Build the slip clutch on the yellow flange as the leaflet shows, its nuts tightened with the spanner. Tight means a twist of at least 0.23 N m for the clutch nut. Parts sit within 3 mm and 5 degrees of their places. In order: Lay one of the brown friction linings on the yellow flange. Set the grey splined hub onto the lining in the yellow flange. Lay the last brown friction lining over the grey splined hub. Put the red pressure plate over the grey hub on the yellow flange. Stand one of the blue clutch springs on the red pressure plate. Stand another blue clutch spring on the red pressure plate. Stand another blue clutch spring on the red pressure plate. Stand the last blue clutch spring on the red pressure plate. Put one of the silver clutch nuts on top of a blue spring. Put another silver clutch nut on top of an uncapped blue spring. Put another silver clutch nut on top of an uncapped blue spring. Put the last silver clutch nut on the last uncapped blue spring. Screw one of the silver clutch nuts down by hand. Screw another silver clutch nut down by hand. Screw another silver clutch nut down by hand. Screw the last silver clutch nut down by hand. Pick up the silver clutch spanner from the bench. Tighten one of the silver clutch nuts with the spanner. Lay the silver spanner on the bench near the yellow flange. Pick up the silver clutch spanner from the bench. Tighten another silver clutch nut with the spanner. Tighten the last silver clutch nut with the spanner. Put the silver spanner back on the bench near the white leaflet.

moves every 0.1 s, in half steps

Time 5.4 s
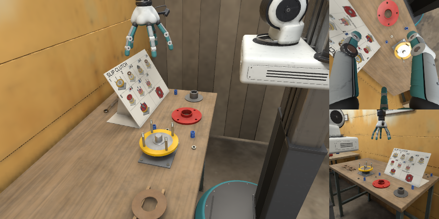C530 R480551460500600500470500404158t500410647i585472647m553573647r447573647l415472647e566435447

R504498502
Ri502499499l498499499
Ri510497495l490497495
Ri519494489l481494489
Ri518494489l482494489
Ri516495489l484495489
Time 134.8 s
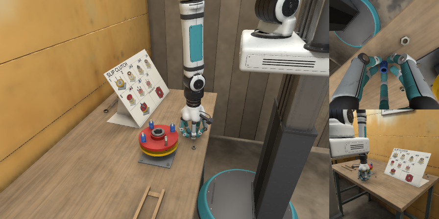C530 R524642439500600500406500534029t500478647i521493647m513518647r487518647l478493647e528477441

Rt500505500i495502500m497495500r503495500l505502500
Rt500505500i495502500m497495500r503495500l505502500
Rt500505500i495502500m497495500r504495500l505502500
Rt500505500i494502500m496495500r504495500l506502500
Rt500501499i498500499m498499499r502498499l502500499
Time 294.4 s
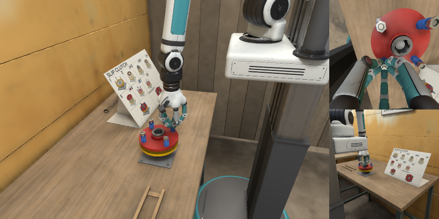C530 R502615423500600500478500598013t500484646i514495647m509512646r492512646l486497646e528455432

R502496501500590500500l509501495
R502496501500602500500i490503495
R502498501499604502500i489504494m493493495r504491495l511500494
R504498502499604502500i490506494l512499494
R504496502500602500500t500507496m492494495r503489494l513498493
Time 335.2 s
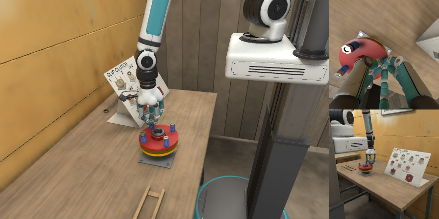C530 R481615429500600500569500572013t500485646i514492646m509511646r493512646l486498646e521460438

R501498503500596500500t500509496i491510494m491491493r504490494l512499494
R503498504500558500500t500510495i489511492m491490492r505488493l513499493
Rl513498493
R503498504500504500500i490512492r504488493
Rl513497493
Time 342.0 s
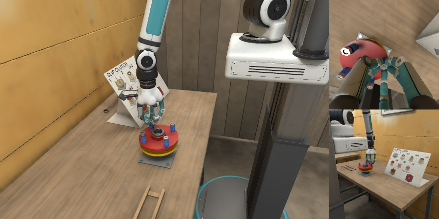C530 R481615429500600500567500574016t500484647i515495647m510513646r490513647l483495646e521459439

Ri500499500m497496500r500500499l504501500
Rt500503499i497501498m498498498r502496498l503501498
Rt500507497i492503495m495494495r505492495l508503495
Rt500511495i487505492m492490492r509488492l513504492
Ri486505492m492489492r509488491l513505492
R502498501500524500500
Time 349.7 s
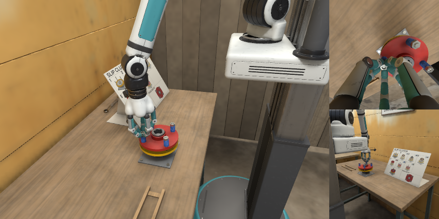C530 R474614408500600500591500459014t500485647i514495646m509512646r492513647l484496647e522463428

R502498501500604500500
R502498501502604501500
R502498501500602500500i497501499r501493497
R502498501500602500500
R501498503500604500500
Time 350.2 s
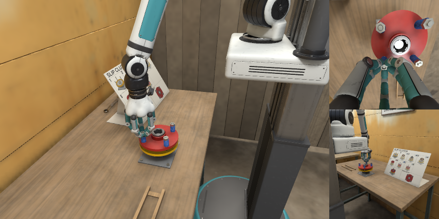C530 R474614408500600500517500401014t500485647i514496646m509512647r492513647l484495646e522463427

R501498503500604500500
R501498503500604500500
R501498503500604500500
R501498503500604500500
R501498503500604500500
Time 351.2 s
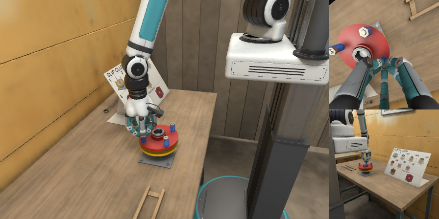C530 R474614407500600500402500521014t500485647i514496646m509512646r492513647l485494646e522463427

R503498504500604500500
R503498504500604500500m497497499l504502499
R503498504500604500500
R503498504500604500500
R503498504500602500500
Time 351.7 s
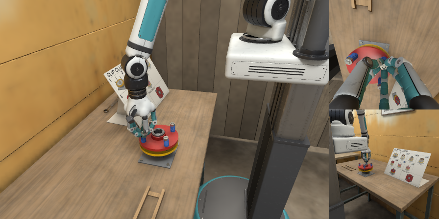C530 R474614408500600500463500593014t500485648i514496646m508512647r492512647l484494647e522463427

R504500502500602500500
R504500502500604500500i497501499r501495498l504503497
R504498502502604501500
R504498502502604501500
R504500502500604500500
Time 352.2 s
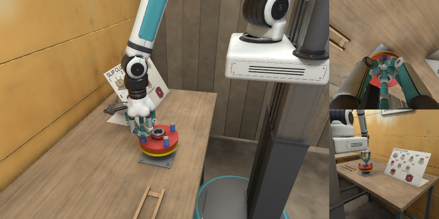C530 R474614408500600500556500583014t500485647i514496647m508512647r491513647l484494647e522463427

R504498502500580500500
R504498502500538500500
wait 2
Rt500504498i498500499m499498498r501496498l503502498
Rt500501500i499500500m500499500r500499500l501501500
Rt500499500i501500500m500501500r500501500l499500500
Rm500501500r499501500
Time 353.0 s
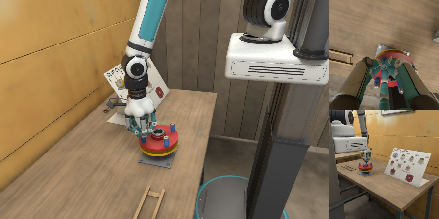C530 R474614408500600500582500557016t500483648i515496647m508512647r491514647l483494647e522463427

Rt500499500i501500500m500501500l499500500
Rt500499500i501500500m501501500r499501500l499500500
Rt500497500i503499500m502503500r498503500l497499500
Rt500495499i504499500m503503500r497503500l496499500
Rt500496499m502503500l497499500
Rt500499499i502499500m502502500r499501500l499500500
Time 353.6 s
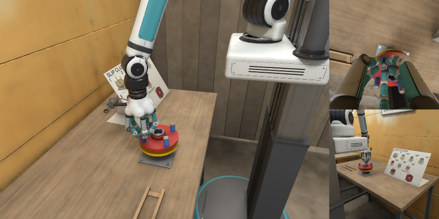C530 R474614408500600500582500558024t500479647i518495647m511516647r488516647l479493647e522463427

R502498501500494500500l501501500
R502498501500458500500
R502498501499418502500t500501500
R502498501499400502500
R504498502500398500500
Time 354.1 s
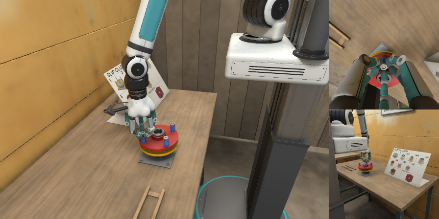C530 R474614408500600500535500594024t500480647i519494647m512516647r488517647l480494647e522463427

R504498502500396500500
R502498501500396500500
R502498501500396500500
R502498501500396500500
R504498502500398500500
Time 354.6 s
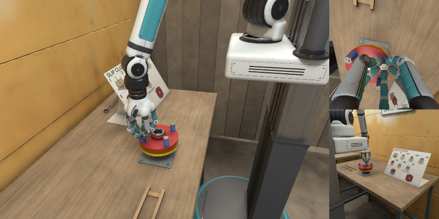C530 R474614408500600500441500581024t500480647i519494647m512516647r488517647l480494647e522463427

R504498502500398500500
R502498501500396500500
R502498501500396500500
R502498501500396500500
R504498502500396500500
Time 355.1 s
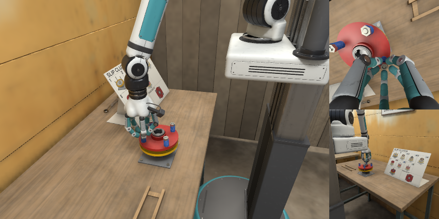C530 R474614408500600500400500497024t500480647i519494647m512516647r488517647l480494647e522463427

R504498502500398500500
R502498501500398500500
R502498501500396500500
R504498502500396500500
R504498502500396500500
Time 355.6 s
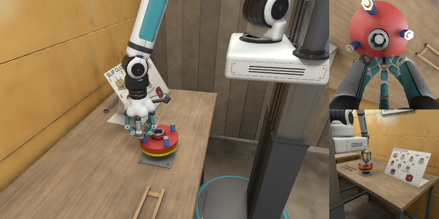C530 R474614408500600500446500416024t500480647i519494647m512516647r488517647l480494647e522463427

R502496501500396500500
R502498501500398500500
R502498501500398500500
R504498502500396500500
R504498502500396500500
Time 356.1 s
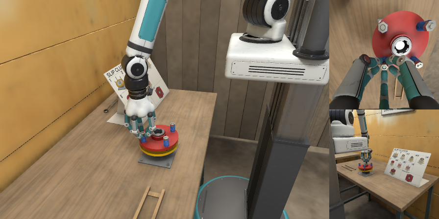C530 R474614408500600500540500408024t500480647i519494647m512516647r488517647l480494647e522463427

R504498502500396500500
R502498501500396500500
R502498501500396500500
R502498501499398502500
R502496501499398502500
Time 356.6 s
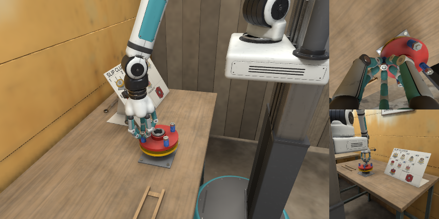C530 R474614408500600500598500481024t500480647i519494647m512516647r488517647l480494647e522463427

R504496502500406500500
R504498502500444500500
R502500501500482500500
hold
hold
R504496502t500502500i498501500m499498500r502497500l503500500
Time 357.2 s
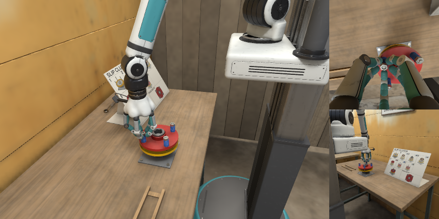C530 R474614408500600500599500516024t500480647i519494647m512516647r488517647l480494647e521463427

Rt500505500i495501500m497496500r503495500l506501500
Rt500505500m497496500
Rt500505500i495502500m497496500r504494499l506502499
Rt500502500i495502500m497495500r501498499l501501499
Rt500502499i497501499m498498499r503496498l503501499
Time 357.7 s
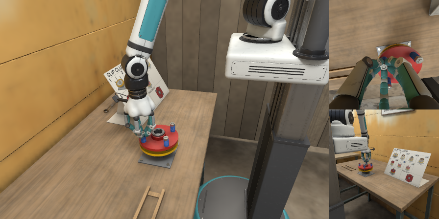C530 R474614408500600500599500516016t500484648i515495648m509513648r490513648l485495647e522463427

R502500501500510500500t500504498i495501497m497496497r504495496l506502497
R502500501500546500500
R502498501500584500500r504495497
R504498502499602502500t500503498i496502497
R504498502499604502500
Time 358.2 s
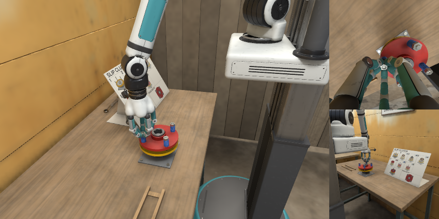C530 R474614408500600500593500464015t500485647i514495647m509513647r491513647l485496647e522463427

R502498501500602500500
R502498501500604500500
R502498501500604500500r502494498l505500498
R501498503500604500500
R501498503500604500500
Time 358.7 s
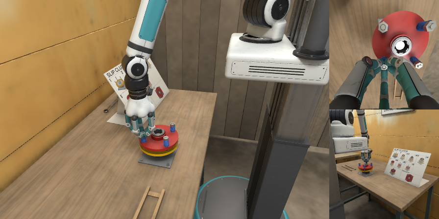C530 R474614408500600500522500402015t500485647i515495647m510513647r491513648l486495647e522463427

R502498501500602500500
R503498504500602500500
R503498504500604500500i496503498m496497497r503496497l504500498
R501498503500604500500
R502498501500604500500
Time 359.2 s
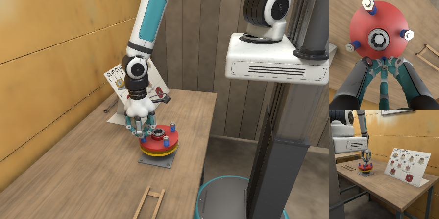C530 R474614408500600500432500427015t500485646i515495647m510513647r491512647l486495647e522463427

R504498502500604500500
R503498504500604500500
R501498503500604500500
R502498501500604500500t500502499i494502497r504497497
R502498501500602500500
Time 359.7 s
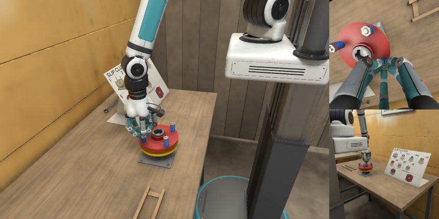C530 R474614408500600500401500516015t500485646i515495647m509513646r491512647l486495647e521463427

R503498504500602500500
R503498504500604500500
R502498501502604501500m497495498r503498499l502501499
R502498501502604501500
R501498503499604502500
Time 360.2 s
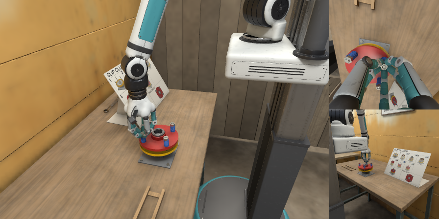C530 R474614408500600500458500591014t500485647i515494647m508513646r492512647l486495647e521463427

R503498504499604502500
R504498502500604500500
R502498501500602500500m499496498r502498499
R501498503500602500500
R501498503500604500500
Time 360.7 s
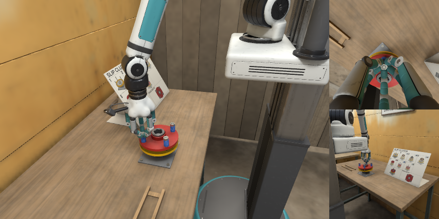C530 R474614408500600500551500586014t500484647i515494647m508513646r491512647l486495647e521463427

R504498502502592501500
R504498502502552501500
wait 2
Ri495503497m500496498l503499498
Rt500501499i498501499m500498499r501499499l501500499
Rt500499500i501500500m500501500r500501500l499500500
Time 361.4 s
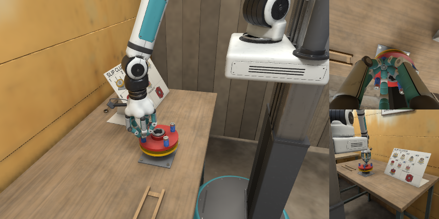C530 R474615408500600500582500557016t500483647i515494647m508513646r491513647l485495647e521463427

hold
Rt500499500i501500500m501501500r499501500l499500500
Rt500499500i501500500m501501500r499501500l499500500
Rt500498500i502499500m502502500r499502500l498499500
R502498501t500497500i503499500r498503500l497499500
Rm502502500l497499500
Rt500499500i502500500
hold
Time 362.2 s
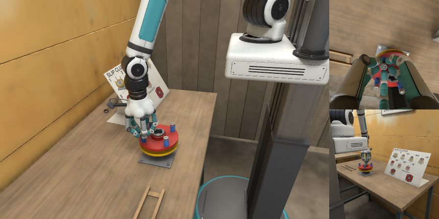C530 R474615408500600500582500557024t500480647i519493647m511516646r488516647l481494647e521463427

R502498501500470500500r500500499
R502498501500428500500m501500500
R504498502500402500500
R504498502498396499500
R502498501498396499500
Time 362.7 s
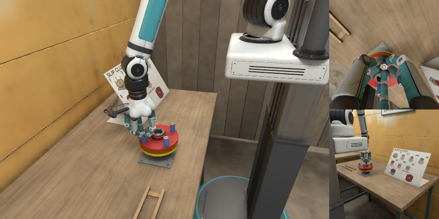C530 R474615408500600500521500598024t500480647i519493647m512516646r489516646l481494647e521463427

R502498501500398500500
R504498502499398502500
R504496502500396500500
R501496503500396500500
R502498501500396500500
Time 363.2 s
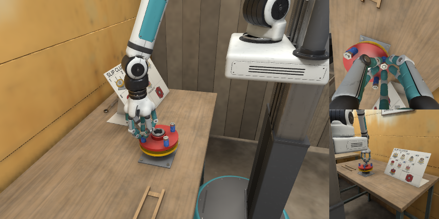C530 R474614408500600500431500572024t500480647i519493647m512516646r489516646l481494647e522463427

R502500501500396500500
R504498502500398500500
R504498502498398499500
R502498501500396500500
R502498501500396500500
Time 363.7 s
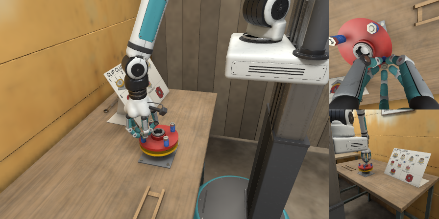C530 R474615408500600500401500483024t500480647i519493647m512516646r489516646l481494647e521463427

R502498501500396500500
R504498502500398500500
R504498502500398500500
R502498501500396500500
R502498501500396500500
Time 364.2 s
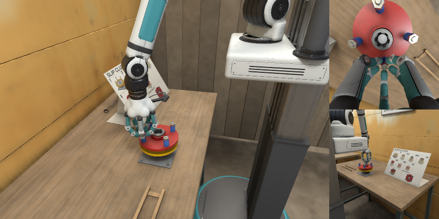C530 R474615408500600500458500409024t500480647i519493647m512516646r489516646l481494647e521463427

R502498501500396500500
R504498502500396500500
R504498502500396500500
R502496501500398500500
R502496501500398500500
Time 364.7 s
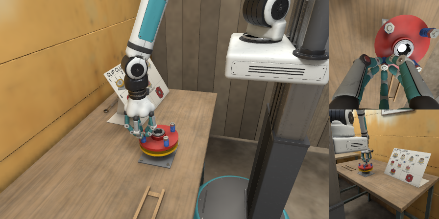C530 R474614408500600500552500414024t500480647i519493647m512516646r489516646l481494647e521463427

R502498501500396500500
R504498502500396500500
R504498502500396500500
R504498502499396502500
R502498501498400499500
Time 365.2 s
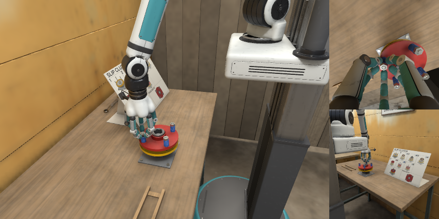C530 R474614408500600500600500495024t500480647i519493647m512516646r489516646l481494647e522463427

R502498501500432500500
hold
R504498502500496500500
hold
R502498501
Rt500502499i498501499r500499500l502501499
Rt500505499i495502499m498497500r502497500l505502499
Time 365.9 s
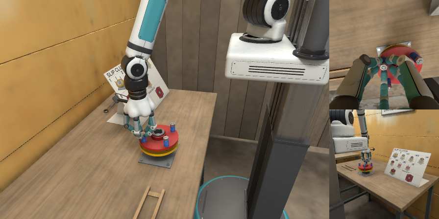C530 R474615408500600500599500516023t500480647i519493647m512516646r489516646l481494647e521463427

Rt500506499m497496500r503496500l506502499
Rt500505500i496502500
Rt500504500i496502500m497496500r503496500l499500500
R504498502t500499500i496501500m497496500r500500499
Ri497501500m500499500r500500499
